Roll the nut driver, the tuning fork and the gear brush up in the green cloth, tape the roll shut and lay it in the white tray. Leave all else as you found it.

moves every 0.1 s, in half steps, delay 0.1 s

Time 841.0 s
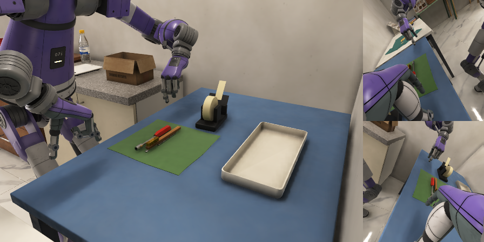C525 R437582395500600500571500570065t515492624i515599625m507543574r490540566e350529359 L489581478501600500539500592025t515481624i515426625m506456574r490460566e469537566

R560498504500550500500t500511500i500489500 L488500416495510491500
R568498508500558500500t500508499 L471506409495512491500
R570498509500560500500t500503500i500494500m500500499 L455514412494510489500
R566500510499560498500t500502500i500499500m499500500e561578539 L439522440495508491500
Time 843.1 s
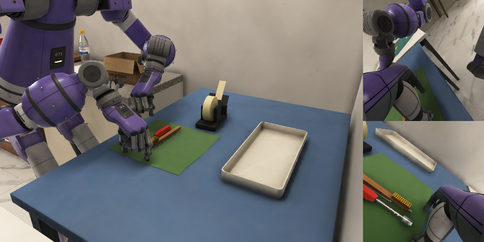C525 R468596409501600500585500447039t515510624i515584625m507543574r490540566e381572394 L470588453512599493550500586025t515481624i515426625m506456574r490460566e470556547

R500506500
hold
R496504495
R491504486
R484504476
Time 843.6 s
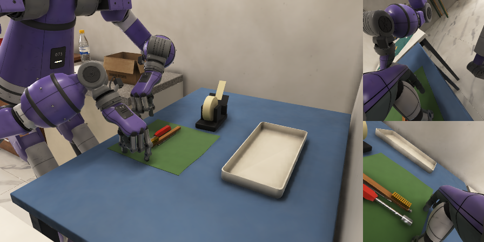C525 R468596408500600500585500447040t516509624i515584625m507543574r490540566e380572393 L470588453512599493550500586025t515481624i515426625m506456574r490460566e470556547

R480504469
R479504467t498500500
R480504469
R483504472
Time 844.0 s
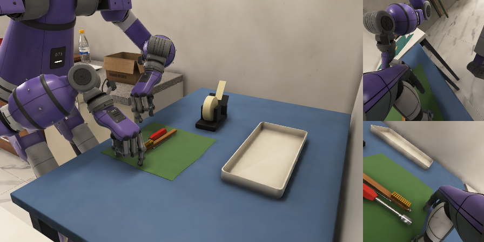C525 R464596402501600500585500447040t516509624i515584625m507543574r490540566e375570390 L470588453512599493550500586025t515481624i515426625m506456574r490460566e470556547

R486506477t498500500
R491506484t498500500
Rt497500500
R496506495i500501501
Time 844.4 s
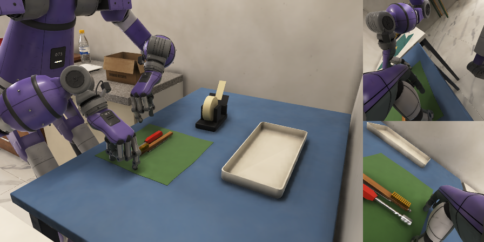C525 R462596398501600500585500447040t516509624i515584625m507543574r490540566e372568387 L470588453512599493550500586025t515481624i515426625m506456574r490460566e470556547

hold
hold
Ri499501500
Rt500502500
R499492498t501507500i500496499m500500498r500500499 L493506498497500497500e484508503
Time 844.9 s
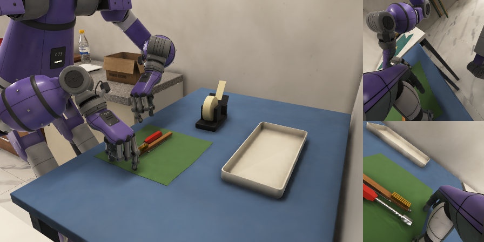C525 R461596398501600500585499447039t514510624i515584626m507543574r490540566e371568387 L470588453512599493550500586025t515481624i515426625m506456574r490460566e470556547

R499470498499498503500t501509500i501493500m500500497r500500497 L480514498494498489500
R502448499498486501500t501509499i501492499m500500497 L479514498494498489500
R501436504496470499500t500509499i500492499m500500497r500500497
R502448506494462500500t499499500i499498500m500500503r500500503 L497502499499500498500
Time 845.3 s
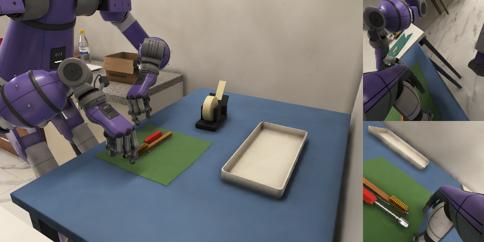C525 R461590398500600499587499451028t515518624i516578626m507543572r490540563e373567385 L467590453517598490550500587025t515481624i515426625m506456574r490460566e466558548

R501474504496474499500t500498500i500499500r500500503
R501494502500490500500t500503500i500495500m500500502r500500502 L500500500
R498500501t500499500i500499500m500500501r500500501
Rt500504500i500496500m500500499r500500499
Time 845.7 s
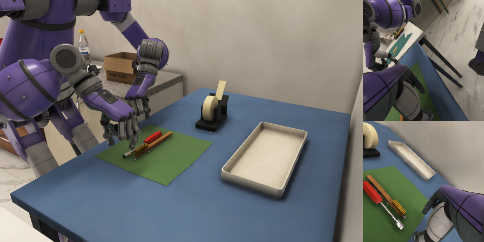C525 R462583399501600497595498468024t515519624i515574625m507543574r490540565e374564380 L467590453518598490550500587025t515481624i515426625m506456574r490460566e465558548

R500500500500500500500t500498501i500502501m500500501r500500501
R503496501498492501500i500502500
R503492503497482499500 L502500499
R501492504496468499500
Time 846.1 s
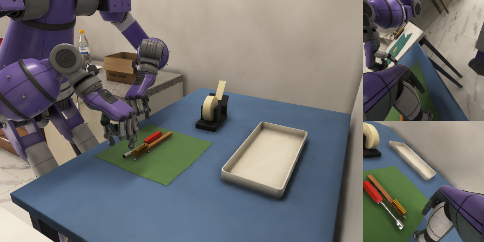C525 R462582399501600496595498470024t515520624i515573626m507543574r490540566e374563379 L467590453518598490550500587025t515481624i515426625m506456574r490460566e465558548

R498494507493458498500
R497498509493452498500
R495500512493450498500
R494500513493446498500
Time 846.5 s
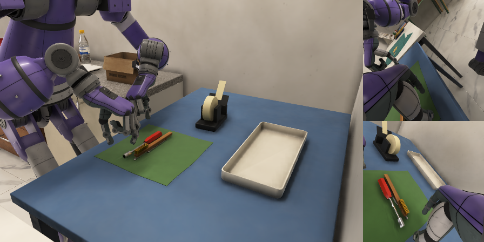C525 R462581400504600492600496498025t515519625i515574625m507543575r490540566e372558374 L467590452518598490550500587025t515481624i515426625m506456574r490460566e465558548

R492502513493448498500
R488506516493446498500
R483508520493446498500
R472514526494448500500
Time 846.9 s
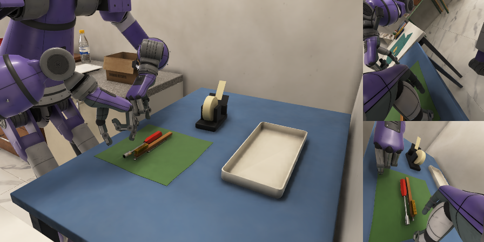C525 R460582403509599489592496538025t515519625i515574625m507543575r490540566e369551367 L467590452518598490550500587025t515481624i515426625m506456574r490460566e465558548

R464520531494448500500
R453526536493450498500
R444532541493454498500
R450528535496464499500
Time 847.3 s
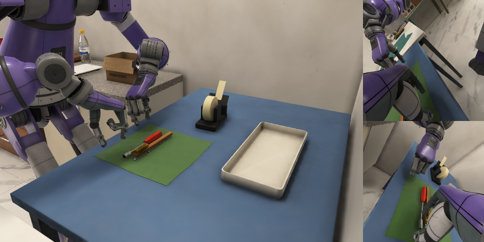C525 R453586410514598488571498570025t515519625i515574625m507543575r490540566e365546364 L467590452518598490550500587025t515481624i515426625m506456574r490460566e465558548

R462522527498474501500
R480512515498486501500
hold
hold
